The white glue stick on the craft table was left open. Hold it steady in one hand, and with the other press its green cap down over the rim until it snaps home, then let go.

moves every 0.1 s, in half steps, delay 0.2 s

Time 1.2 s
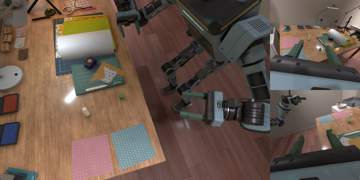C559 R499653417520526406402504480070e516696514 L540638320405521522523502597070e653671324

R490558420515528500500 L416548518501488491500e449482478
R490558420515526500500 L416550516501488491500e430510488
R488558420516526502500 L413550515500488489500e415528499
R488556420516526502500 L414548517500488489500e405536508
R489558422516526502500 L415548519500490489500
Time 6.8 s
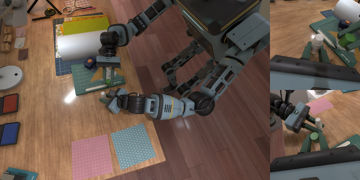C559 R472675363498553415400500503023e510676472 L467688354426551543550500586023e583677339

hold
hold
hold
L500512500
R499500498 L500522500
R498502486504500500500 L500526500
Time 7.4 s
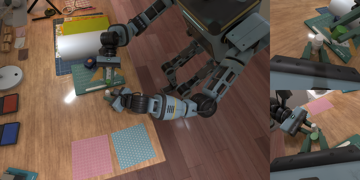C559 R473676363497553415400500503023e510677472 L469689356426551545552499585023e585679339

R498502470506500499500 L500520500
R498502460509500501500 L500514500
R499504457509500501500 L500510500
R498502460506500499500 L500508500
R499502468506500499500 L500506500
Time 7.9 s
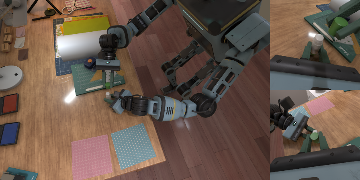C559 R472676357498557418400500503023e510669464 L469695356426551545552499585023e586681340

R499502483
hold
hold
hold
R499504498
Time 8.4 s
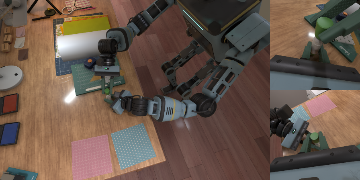C559 R472677351498560420400500502023e511664459 L469695356426550545552500585023e586681340

R499510498
R499512498
R500512500
R499510498
R498508496
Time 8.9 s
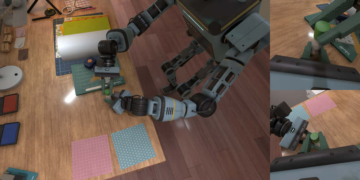C559 R472679351498560420400500502023e512665459 L469695356426550545552500585023e586681340

R500506496
R499506498
hold
R500504504
R501504506
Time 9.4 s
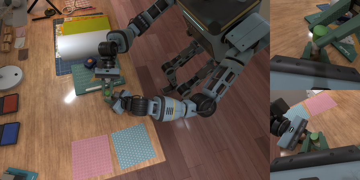C559 R472680350498560420400500502023e512665459 L469695356426550545552499586023e586681340

R501504508
R498502505498500501500
R495502504496500500500
R497502503493500499500
R499502503492502501500
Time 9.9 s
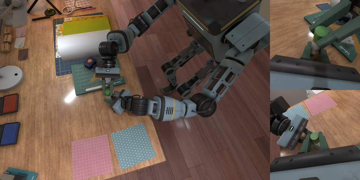C559 R472681351498558419400500502023e512667460 L469695356426551545552500585022e586681340

R500504500492502501500
R499504498494500501500
L501504497499500498500
hold
hold
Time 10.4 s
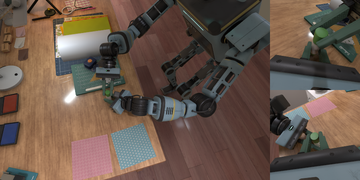C559 R472681351497553415400500503023e513671462 L469695356427551545552500585022e586681340

R499504498
R500510500
R500514500
R498518501
R498522501
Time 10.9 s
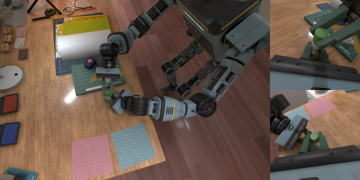C559 R472682351497552415400499503023e513671462 L469695356426551545552500585022e586681340

R498526501
R498530501
R498530501
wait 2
R498520501
R498512501
R498506501
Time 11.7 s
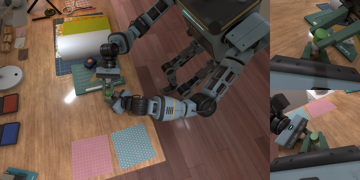C559 R472682351497551414400499503023e513672462 L469695356426551545552500585022e585681340

R498500501
R498498501
R498496501
hold
hold
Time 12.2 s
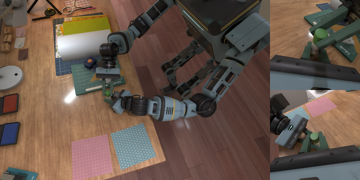C559 R472682351498553415400500503023e513671462 L469695356427551545552500585022e586681340

R500500500500500500500
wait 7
R500500500500500500539
hold
hold
hold
hold
hold
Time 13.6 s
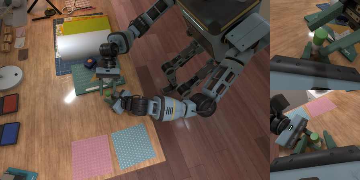C559 R472682351498553415400500503062e513671462 L469695356427551545552500585022e586681340

R499498503
R500490515
R502480530 L499502498500498500500
R502472545 L497490497500490500500
R501466554 L492476492500480500500
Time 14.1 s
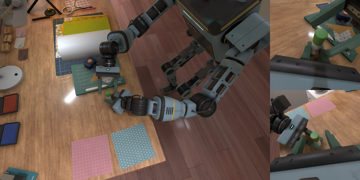C559 R472679355497553415400500503062e511672465 L469695356426551545552500586022e586681340

R501464558 L482466484500472500500
R504466555 L471468473500468500500
R503474542 L461478469500466500500
R501482528 L457492466500466500500
R499492513 L457496464500466500500
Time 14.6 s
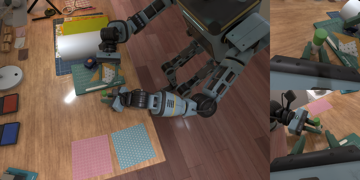C559 R473670369497553415400500503062e507676476 L463688350418551524528500596022e584679340

L458498462500466500500
L458498462498464501500
L458498462498464501500
L458500463500466500500
L461500464500468500500
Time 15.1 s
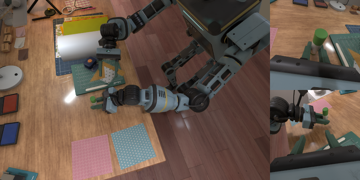C559 R472669371498553415400500503062e507676477 L452688340414551496496500600022e575676347

L466506471498480501500
L474508479498492501500
L486506487
hold
hold
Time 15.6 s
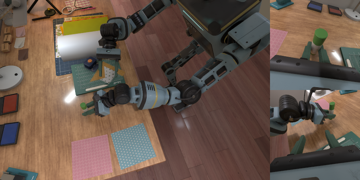C559 R472669371498553415400500503062e507676477 L444689333416551483480500598022e566671353

hold
L500512500
L500522500
L500526500
L500520500
L500514500
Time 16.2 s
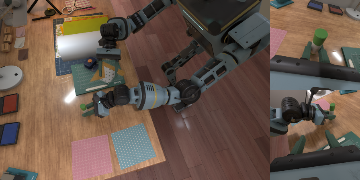C559 R472669371498553415400500503062e507676477 L444692333416551483480500598022e566672353

L500510500
L500508500
L500506500
hold
hold
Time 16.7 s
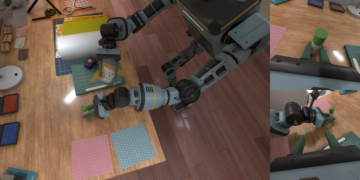C559 R473669371498553415400500503062e507676477 L444695333416551483480500598022e566672354

L500504500502500499539
hold
L501500502500500500500
hold
hold
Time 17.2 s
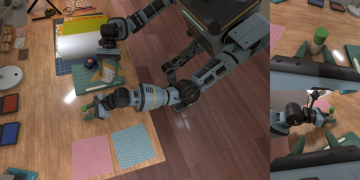C559 R472669371498553415400500503062e507676477 L444696333416551483480500598060e566672354

L499500498
L507494501
L522486506
L543476508
L559466512
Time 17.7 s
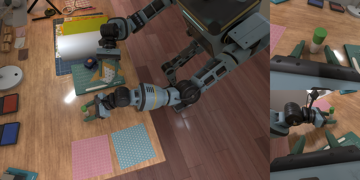C559 R472669371498553415400500503062e507676477 L446694334416551483480500598061e569674352

L569458514
L571458513
L562464513
L545472509
L527482506
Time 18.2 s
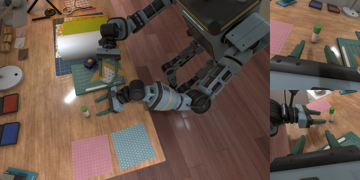C559 R473669371498553415400500503062e507676477 L463684337415551483480500598061e583682344

L512494502
hold
hold
hold
hold
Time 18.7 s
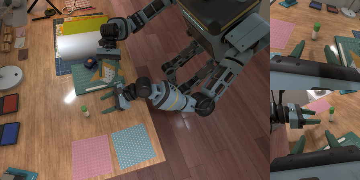C559 R473669371498553415400500503062e507676477 L467682338416551483480500598061e585683342

hold
hold
hold
hold
hold
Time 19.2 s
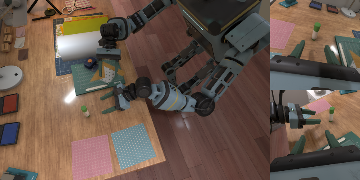C559 R473669371498553415400500503062e507676477 L467682338416551483480500598061e585683342

done
